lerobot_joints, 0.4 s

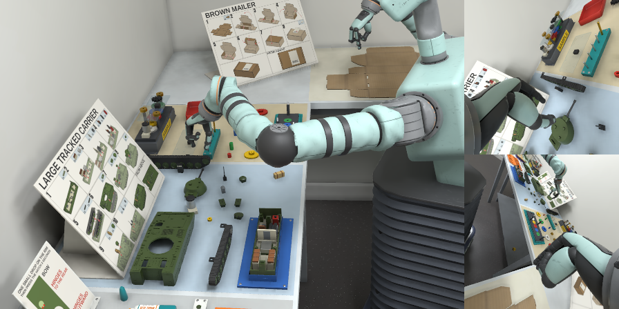R joints 25 70 34 120 153 -128 29, 390 -349 201, 0 0 -100, 53 85 0, 0, tips 17 37 68, 14 40 105, 5 36 63. L joints 87 74 -62 97 89 -81 68, 636 287 125, 0 8 -100, -100 3 1, 17, tips 13 -18 104, 13 -60 106, 5 -37 62. Torso joints 150. Base. Camera -158 1422 919, 45 -73 -52, -88 -47 -9
{"right_j1.pos": 25.1, "right_j2.pos": 70.0, "right_j3.pos": 33.7, "right_j4.pos": 119.8, "right_j5.pos": 152.8, "right_j6.pos": -128.0, "right_j7.pos": 28.8, "right_grip.pos": 0, "right_thumb_x.pos": 17.4, "right_thumb_y.pos": 37.3, "right_thumb_z.pos": 67.8, "right_index_x.pos": 14.4, "right_index_y.pos": 40.2, "right_index_z.pos": 104.6, "right_middle_x.pos": 5.2, "right_middle_y.pos": 36.4, "right_middle_z.pos": 62.6, "left_j1.pos": 86.6, "left_j2.pos": 73.8, "left_j3.pos": -62.2, "left_j4.pos": 96.7, "left_j5.pos": 89.1, "left_j6.pos": -81.2, "left_j7.pos": 67.8, "left_grip.pos": 21, "left_thumb_x.pos": 13.1, "left_thumb_y.pos": -18.3, "left_thumb_z.pos": 104.5, "left_index_x.pos": 13.0, "left_index_y.pos": -59.9, "left_index_z.pos": 105.6, "left_middle_x.pos": 5.1, "left_middle_y.pos": -36.5, "left_middle_z.pos": 62.3, "t1.pos": 149.5, "forward.pos": 0.0, "left.pos": 0.0, "turn_left.pos": 0.0}

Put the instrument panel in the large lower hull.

{"right_j1.pos": 25.1, "right_j2.pos": 70.0, "right_j3.pos": 33.8, "right_j4.pos": 119.8, "right_j5.pos": 152.8, "right_j6.pos": -128.0, "right_j7.pos": 28.8, "right_grip.pos": 0, "right_thumb_x.pos": 17.3, "right_thumb_y.pos": 37.5, "right_thumb_z.pos": 67.9, "right_index_x.pos": 14.1, "right_index_y.pos": 40.0, "right_index_z.pos": 104.2, "right_middle_x.pos": 5.1, "right_middle_y.pos": 36.4, "right_middle_z.pos": 62.5, "left_j1.pos": 91.3, "left_j2.pos": 58.1, "left_j3.pos": -66.5, "left_j4.pos": 76.8, "left_j5.pos": 83.0, "left_j6.pos": -88.1, "left_j7.pos": 79.6, "left_grip.pos": 22, "left_thumb_x.pos": 13.1, "left_thumb_y.pos": -18.2, "left_thumb_z.pos": 104.5, "left_index_x.pos": 12.9, "left_index_y.pos": -60.2, "left_index_z.pos": 105.6, "left_middle_x.pos": 5.3, "left_middle_y.pos": -36.6, "left_middle_z.pos": 62.6, "t1.pos": 149.5, "forward.pos": 0.0, "left.pos": 0.1, "turn_left.pos": 0.0}
